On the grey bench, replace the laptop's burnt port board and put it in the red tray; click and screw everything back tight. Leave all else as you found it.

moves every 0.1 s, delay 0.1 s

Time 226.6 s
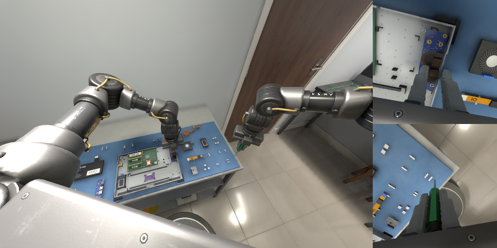C548 R568635331500600500592500462016e615542300 L483663341500600500596500526020e431563344 E514548

hold
hold
hold
L501503500
L501506500
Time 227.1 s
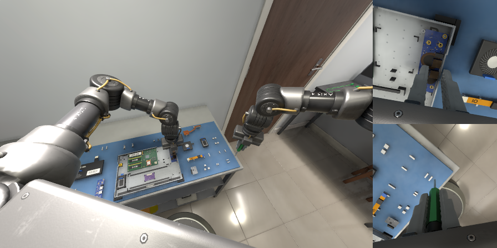C548 R568635331500600500592500462016e615542300 L483663341500600500597500526020e431563344 E514548

L500508500
L500508500
L500506500
L500504500
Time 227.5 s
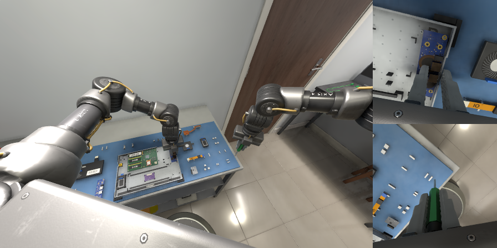C548 R568635331500600500592500462016e615542300 L484667341500600500597500526020e432565343 E514548

hold
hold
L500500499501500500496
hold
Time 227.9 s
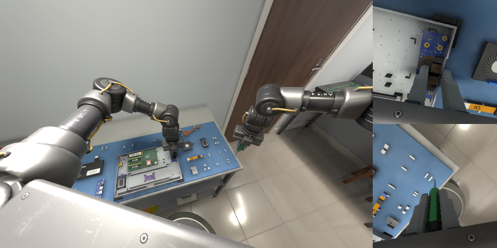C548 R568635331500600500592500462016e615542300 L484667341500600500597500526020e432566343 E514548

L499500500500500500500
L500500500500500500496
L500500500
L500500500500500500497
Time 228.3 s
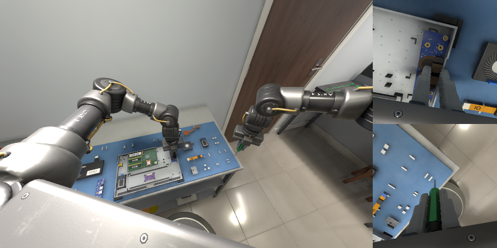C548 R568635331500600500592500462016e615542300 L484667341500600500597500526014e432566343 E514548

hold
L500500500500500500497
L500500500500500500497
L500500500500500500497
L500500500500500500497
L500500499500500500497
L500500499500500500497
L500500500500500500497
L500498500500500500497
L500497500500500500497
L500495500500500500497
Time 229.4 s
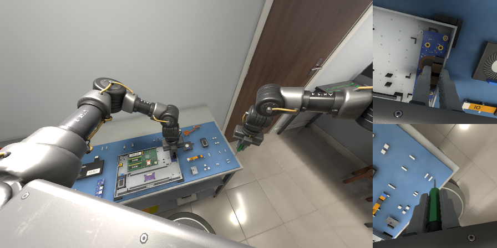C548 R568635331500600500592500462016e615542300 L484667341500600500597500526013e432566343 E514548

L500495500500500500497
L500496500500500500497
L500498500500500500497
L500499500500500500497
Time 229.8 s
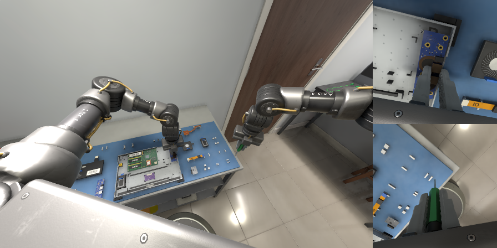C548 R568635331500600500592500462016e615542300 L484665341500600500597500526013e432565344 E514548

L500500500500500500497
L500500500500500500497
L500500500500500500497
L500500500500500500497
L500500500500500500497
L500500499500500500497
L500499499500500500497
L500494500500500500497
L499488500500500500497
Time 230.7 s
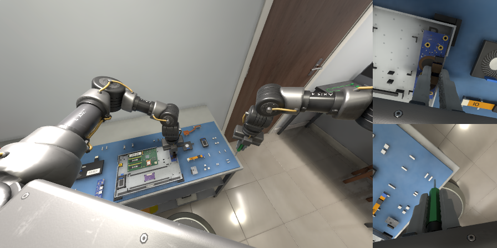C548 R568635331500600500592500462016e615542300 L484665341500600500597500526013e432565344 E514548

L498478498500500500497
L496471494500500500497
L491469488500500500497e488477500
L486474483500500500497e486479500
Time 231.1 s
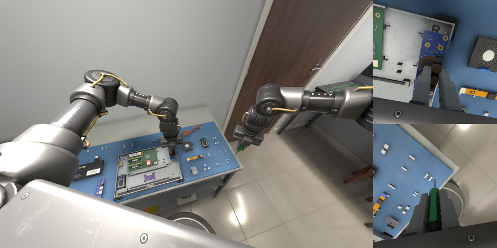C548 R568635331500600500592500462016e615542300 L482656340500600501597500526013e429560344 E514548

L487482486500500500497
L490491490500500501497
L496494496500500500497
L499499498499500500497
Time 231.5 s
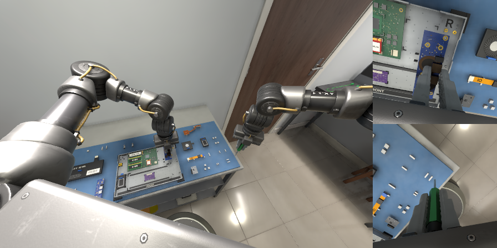C548 R568634331500600500592500462016e615542300 L478648335500600501597500526013e425552344 E514548

L500500499499500500497
L500500500500500500497
L500500500500500500497
L500500500500500500497 B500500498
L500500500500500500497 B500500492
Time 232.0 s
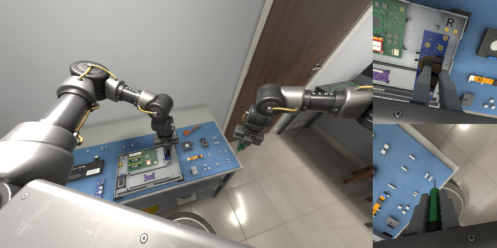C548 R568634331500600500592500462016e615542300 L478648334500600501596500526013e424552343 E514548

L500500500500500500497 B500500482
L501500499500500501497 B500500472
R502500499 L502499499500500501497 B500500463
L502499500500500500497 B500500456
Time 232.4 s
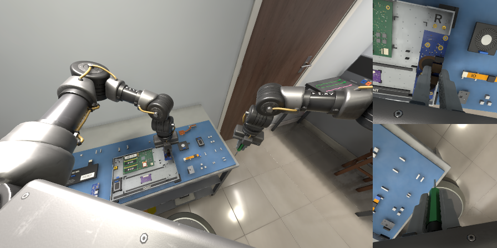C548 R568634331500600500592500462016e614542302 L478648334500600501596500526013e423552342 E514548

L501499500500500500497 B500500448
L500500500500500500497 B500500441
L501500499500501500497 B500500435
R501500499 L501500499500501500497 B500500431
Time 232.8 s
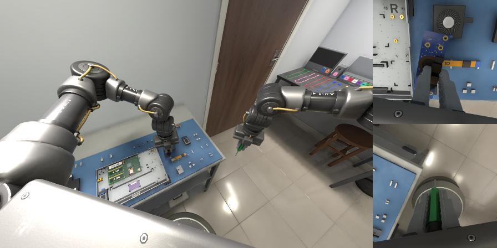C548 R568634331500600500592500462016e613542303 L478648334500600500597500526013e422552342 E514548

L501500499500500500497 B500500426
R501499499 L501499500500500500497 B500500421
R501499499 L501499500501500500506 B500500420
B500500418
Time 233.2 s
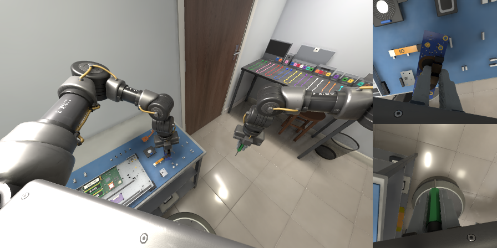C548 R568634330500600500592500462016e612542303 L478648334500600500597500526013e421552341 E514548

B500500419
B500500419
B500500420
B500500425
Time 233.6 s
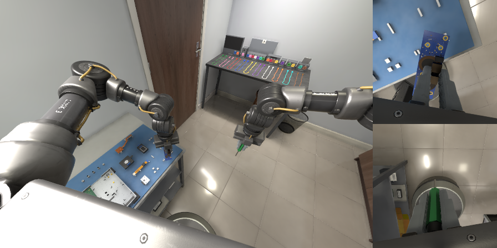C548 R568634330500600500592500462016e613542303 L478648334500600501597500526013e421552341 E514548

B500500429
B500500434
B500500439
R499500500 B500500446
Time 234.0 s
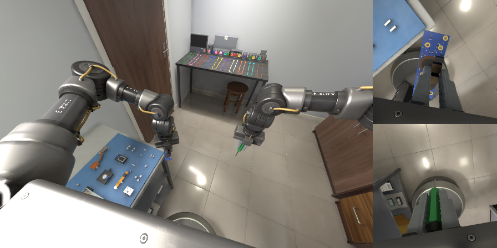C548 R568634330500600500592500462016e615542300 L478648334500600501597500526013e425552344 E514548

R499500500 L499500499 B500500454
B500500462
L498500500 B500500470
R499499500 B500500479
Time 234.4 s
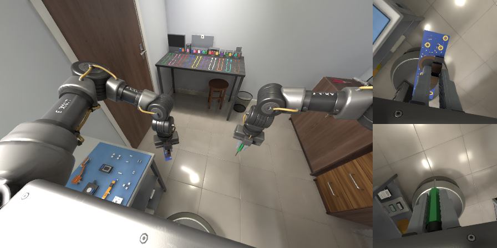C548 R568634331500600500592500462016e614542301 L478648334500600501597500526013e423552343 E514548

B500500488
R498499501 L499500500 B497500497
B489500500
B475500500
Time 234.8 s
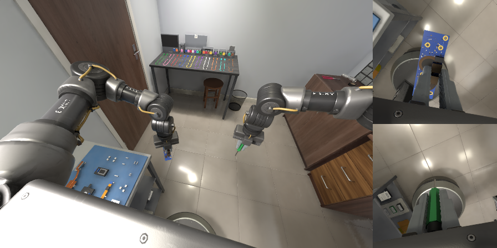C548 R568634331500600500592500462016e615542300 L478648334500600501597500526013e424552343 E514548

L499498497500499500500 B462500500
L499497494 B451500500
B444500500
B440500499
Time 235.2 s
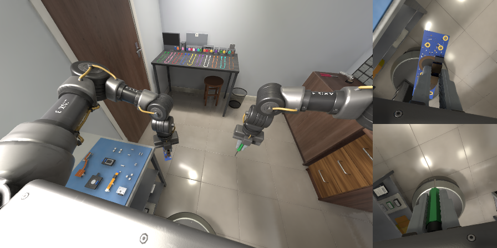C548 R568634331500600500592500462016e615542300 L478648334500600501596500527013e424552344 E514548

B439500499
B441500499
B448500499
B458500499
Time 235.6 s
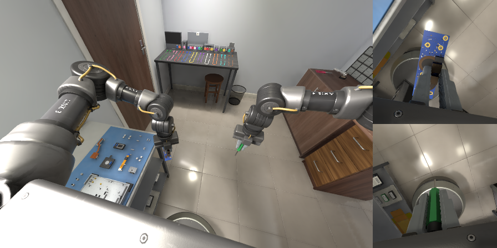C548 R568634331500600500592500462016e616542303 L478648334500600501596500526013e425552346 E514548

B469500500
R501502503 B482500500
B494500502
B501500509
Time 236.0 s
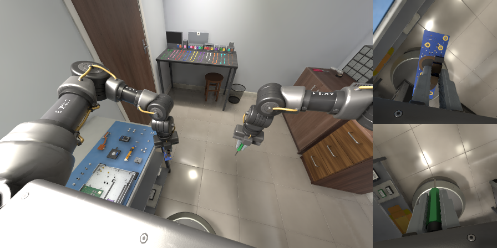C548 R568634331500600500592500462016e615542302 L478648335500600501596500526013e425552345 E514548

B502500519
B500500530
R497498499 L497499498 B499500540
B500500549
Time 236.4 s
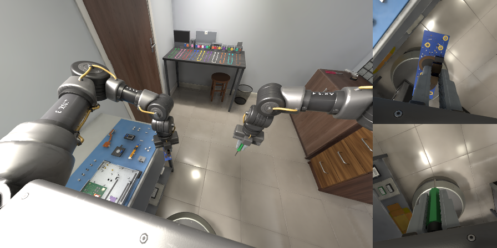C548 R568634331499600500592500462016e616542298 L477648334499600500596500526013e426552344 E514548

B500500556
B500500564
R500501501 B500500569
B500500574
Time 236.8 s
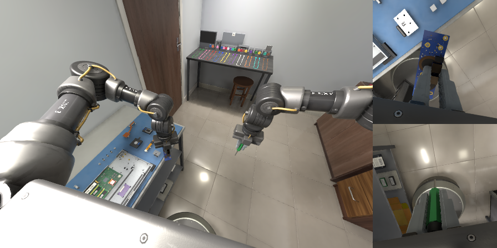C548 R567634331500600500592500462016e614542300 L477648334500600501596500526013e424552343 E514548

L498499499 B500500577
R499499499 B500500580
B500500580
B500500579
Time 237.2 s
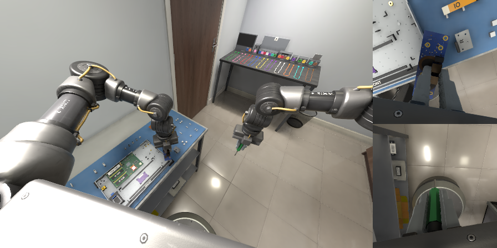C548 R567634331500600500592500462016e617542297 L477648334500600501596500526013e428552346 E514548

B500500576
B500500573
B500500568
B500500562
